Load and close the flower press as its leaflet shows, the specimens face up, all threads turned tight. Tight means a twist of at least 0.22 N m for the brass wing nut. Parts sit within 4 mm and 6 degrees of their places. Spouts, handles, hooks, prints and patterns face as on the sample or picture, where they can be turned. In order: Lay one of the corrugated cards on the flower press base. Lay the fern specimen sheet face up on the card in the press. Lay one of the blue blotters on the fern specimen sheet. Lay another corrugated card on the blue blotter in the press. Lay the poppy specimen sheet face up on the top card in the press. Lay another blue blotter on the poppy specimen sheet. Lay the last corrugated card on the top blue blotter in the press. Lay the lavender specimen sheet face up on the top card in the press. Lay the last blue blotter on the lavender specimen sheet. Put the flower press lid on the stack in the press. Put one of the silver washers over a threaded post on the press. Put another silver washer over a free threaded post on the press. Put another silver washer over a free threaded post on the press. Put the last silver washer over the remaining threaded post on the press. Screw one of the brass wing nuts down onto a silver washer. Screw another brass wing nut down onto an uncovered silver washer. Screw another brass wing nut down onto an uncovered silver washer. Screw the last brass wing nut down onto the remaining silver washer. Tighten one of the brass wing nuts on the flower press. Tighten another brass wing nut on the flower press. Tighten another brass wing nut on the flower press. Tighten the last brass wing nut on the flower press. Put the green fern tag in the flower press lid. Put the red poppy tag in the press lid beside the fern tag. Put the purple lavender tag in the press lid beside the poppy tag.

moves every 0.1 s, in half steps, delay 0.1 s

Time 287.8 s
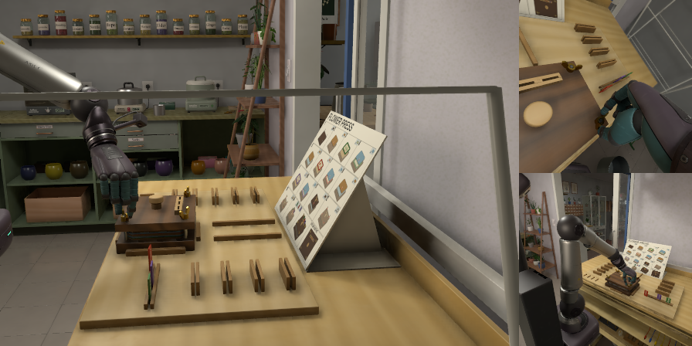C513 R432578512500600500556500417009t508529624i517563625m506544574r490540566l479539560e340480522

R493498496500550500500t512504500
R493498496500542500500t514504500
R493498496499532501500t515505500
R494498497499524501500t515505499i497501500
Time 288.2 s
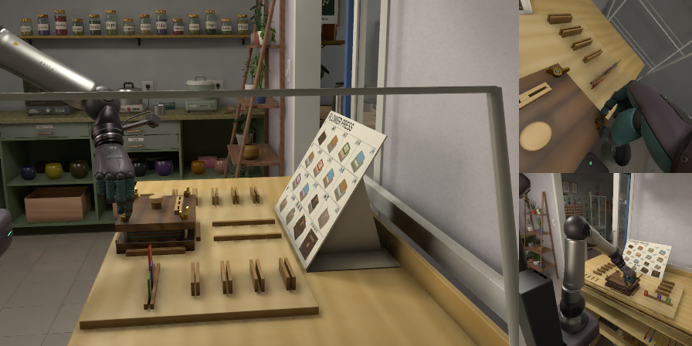C513 R432578512501600500536500407009t508529624i517563625m506544574r490540566l479539560e345481521

R494498497500522503500t516505499
R496498496501520501500t516506499i496500500
R496498496501520501500t516506499
R494498497500520500500t517506499
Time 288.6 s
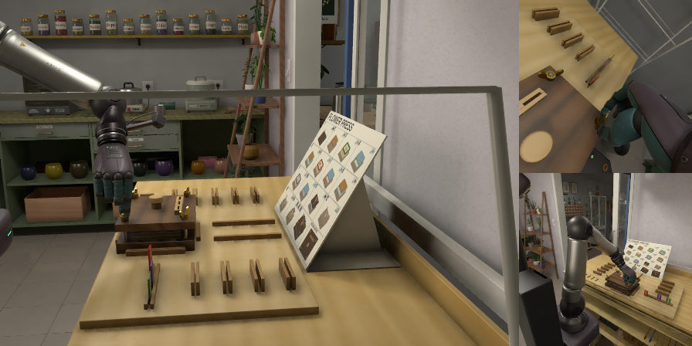C513 R432578512500600500526500404009t511529624i516562626m506544574r490540566l479539560e348481521

R494498497500520500500t518507498
R494498497501520501500t519508498i496501500
R497498497500498500500t520508498
Rt522509498
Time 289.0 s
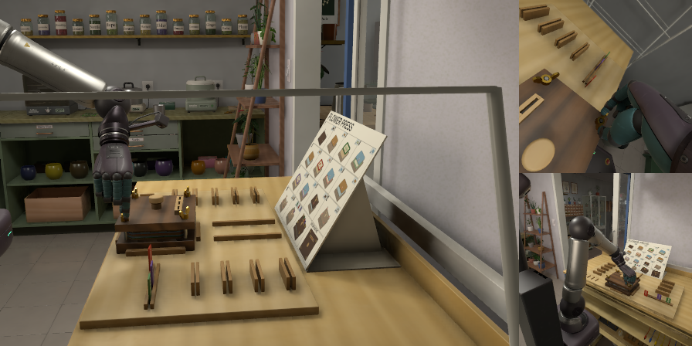C513 R432578512501600500520500402009t509529624i516562626m506544574r490540566l479539560e349481521

Rt523509498
Rt523510498
Rt524510497
R497498497501500501500t525508497i496503500
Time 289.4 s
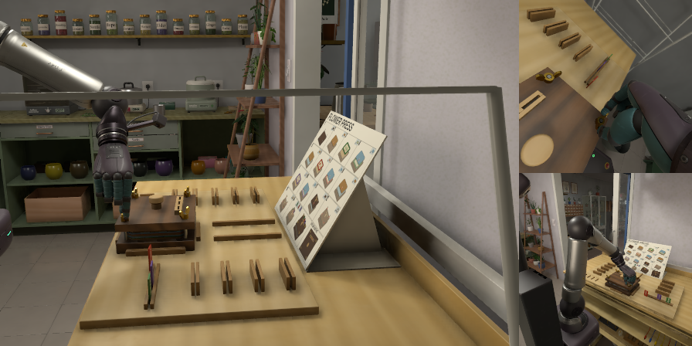C513 R432578512501600500525499403009t510529625i515563626m506544574r490540566l479539560e348481521

R497498497501488501500i495504499
R497498497500468503500t525508496
R497494497500440503500t525508496
R497490497500418503500t524508496i495504500
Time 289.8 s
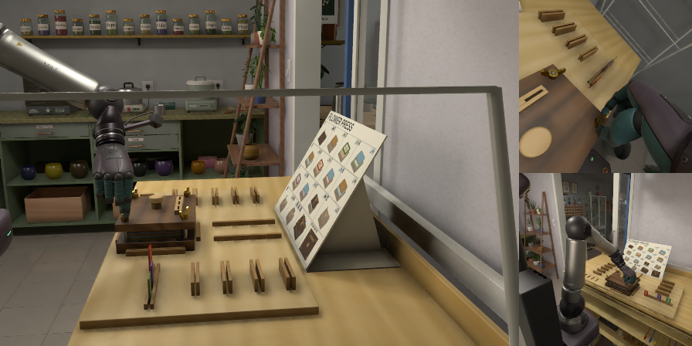C513 R432579512500600500541500409009t516529624i515563625m506544574r490540566l479539560e344480521

R501482499500408500500i495505500
R503476500500406500500
R508472503501412499500t514506497
R513476502499420499500t492504500i500494499
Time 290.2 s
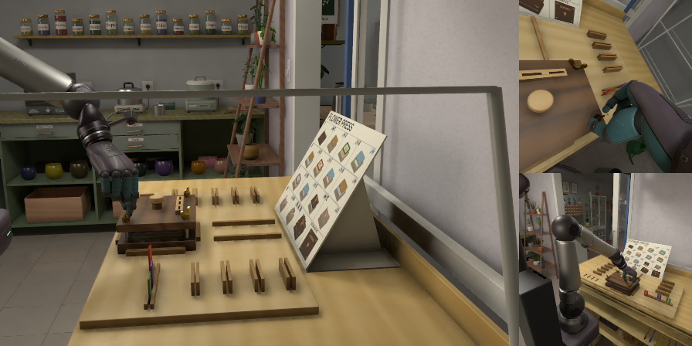C513 R432576512498600501581502441006t536535621i514569626m507544574r490540566l479539560e332479524

R516478499500426497500t482502501i501489498m500499498r500500498l500500498
R518478499500430497500t481493503i500498500m500499500r499500500l501500500
R521480499500432497500r500500501l500500501
R524484499499430499500r500500501l500500501
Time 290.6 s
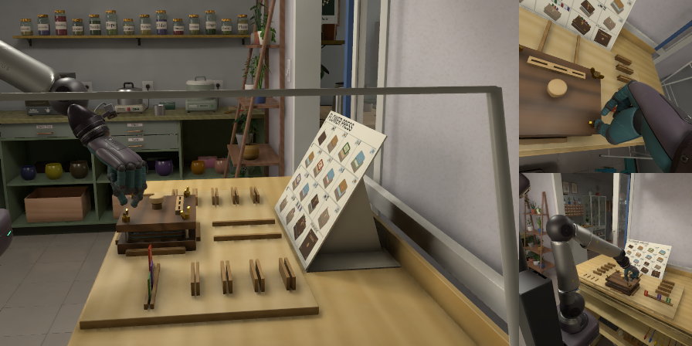C513 R435573513498600500598502478007t517531624i515564625m507543574r490540566l479539559e330479525

R527490499499430499500i500501500
R530492502500428497500
R535492502500418497500
R538494502501404499500
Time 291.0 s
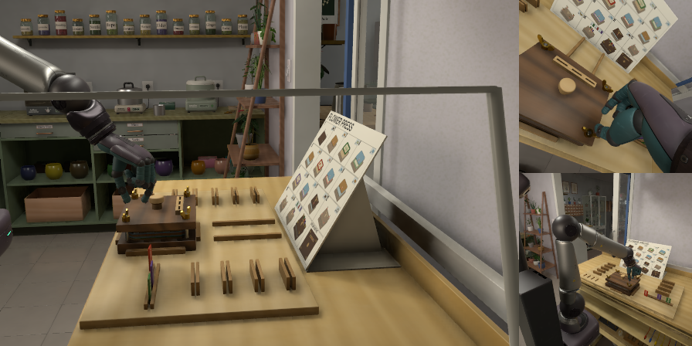C513 R439571513498600499598502518009t515529624i515564625m507543574r490540566l479539560e337480522

R545496504501390499500
R548498504501380499500
R551498504503374497500e618540412
R551498504503372497500
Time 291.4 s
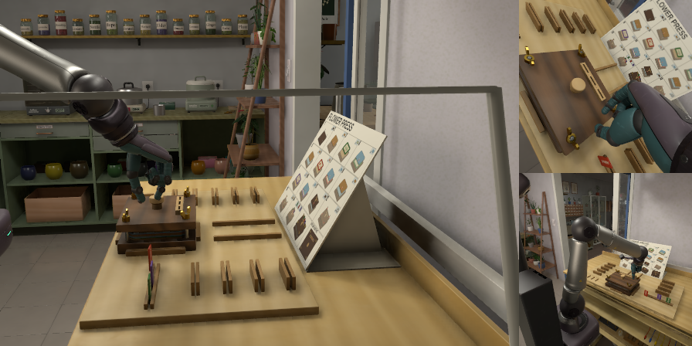C513 R447571514499600498567502574009t515529624i515564625m507543574r490540566l479539560e354483512

R549500503503372497500
R549504503501372499500
R547508502500374500500
R545514504500380500500
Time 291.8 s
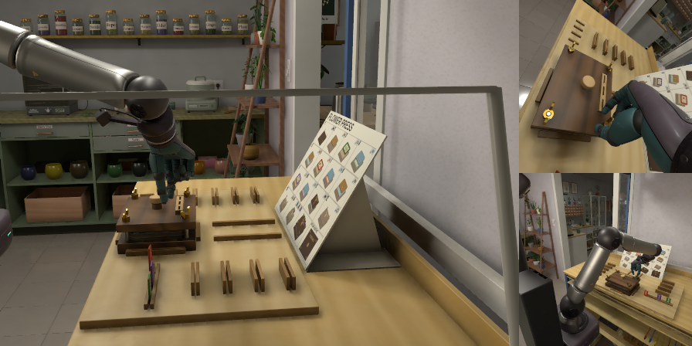C513 R456571515501600499501501600009t515529624i515564625m507543574r490540566l479539560e375495500

R538514502501398501500
R530512502501422501500
R517508500500450500500
R507504502500474500500
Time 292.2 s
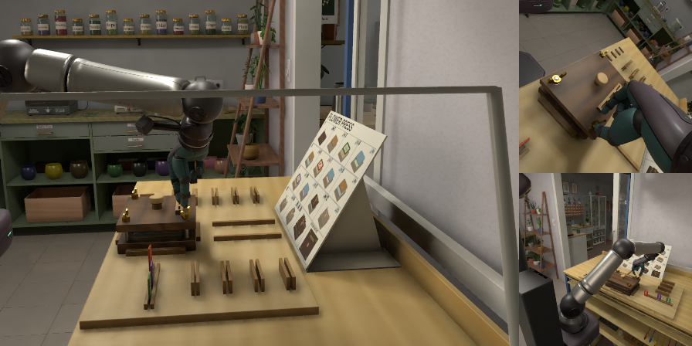C513 R461574515501600500453500589009t515529624i515564625m507543574r490540566l479539560e391508498

hold
hold
hold
hold
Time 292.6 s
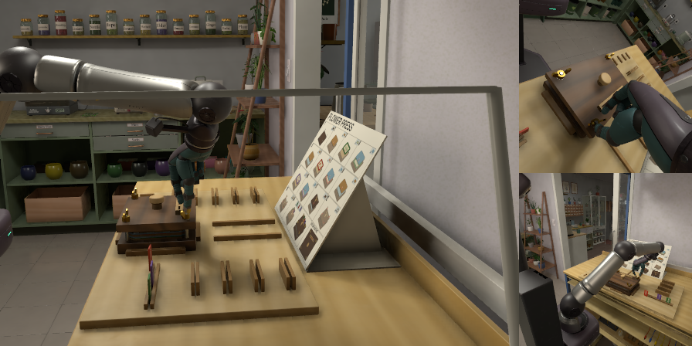C513 R462574515501600500450500586009t515529624i515564625m507543574r490540566l479539560e392509498

hold
hold
hold
R499496501
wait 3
R497500500t500502500
R497502500t500505499i500497499
R497506500t501514496i502488496m500500498r500500498l500500498
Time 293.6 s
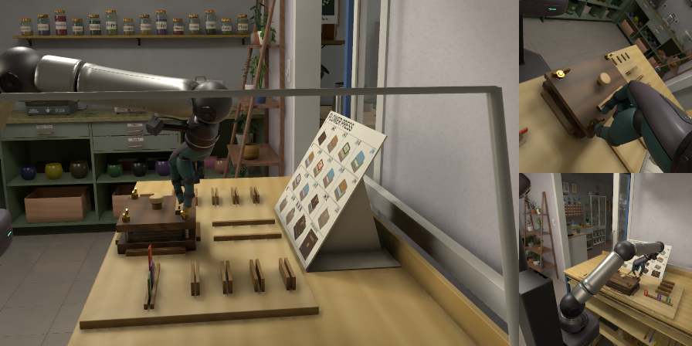C513 R462574516501600500450500586008t515530624i515564625m507543574r490540566l479539560e392509498

R499510501500502500500t500506499i501495499m500500499r500500499l500500499
R500514500t501511496i502489497m500500498r500500498l500501498
R501514501t499492502i498507502m500500499r500500499l501500500
R501514501500504500500i498507502m500500502r500500501l501500501
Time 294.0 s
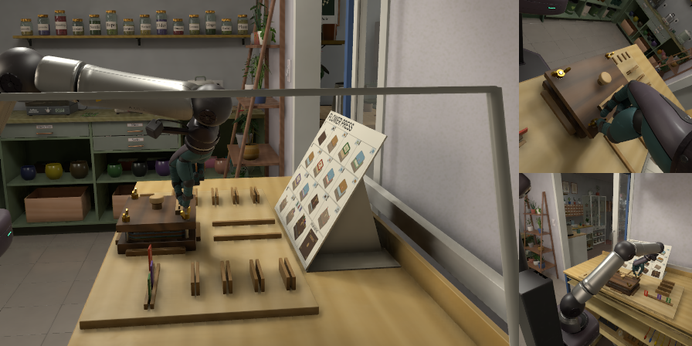C513 R462576516500600500450500587000t516541621i517554623m507543572r490540564l478539558e393510498

R499514501r500500502
R497512500500518500500l500500501
R497508500500552500500
R499502499500586500500
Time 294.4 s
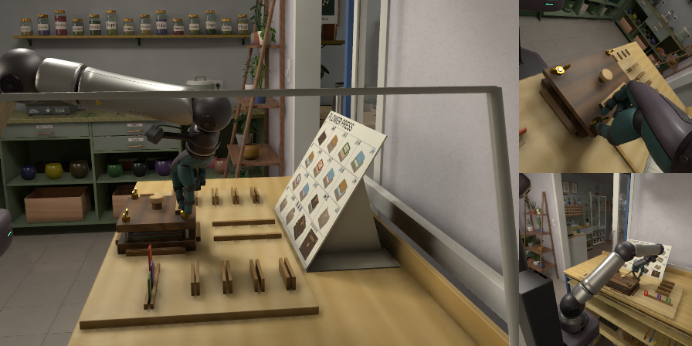C513 R462578516500600500456500590006t515531624i515562625m507543575r490540566l479539559e391508498

R499498499500608500500
R499498499500616500500
R499498499500620500500
R497498497500622500500
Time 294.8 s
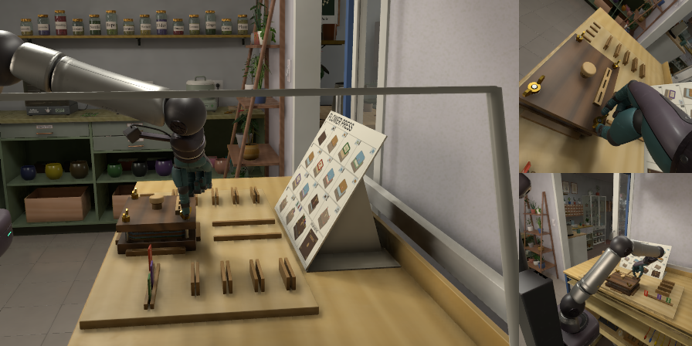C513 R463578516500600499512501599007t513530624i515563625m507543575r490540566l479539559e379497499

R497498497501622499500t503501501i500500501
R496498496500622497500
R497498497500622497500t504501500
R496498498499618499500
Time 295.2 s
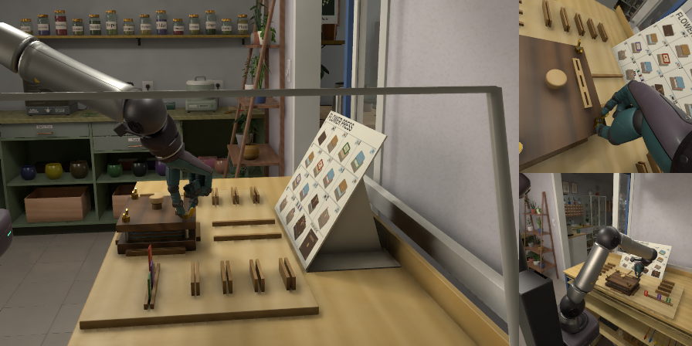C513 R463578516499600500572501570007t513531625i515563626m507543575r490540566l479539559e366488508

R496500498499612499500
R496498498499604499500t505500500i500499499
R496498498500588497500
R497496500500572497500
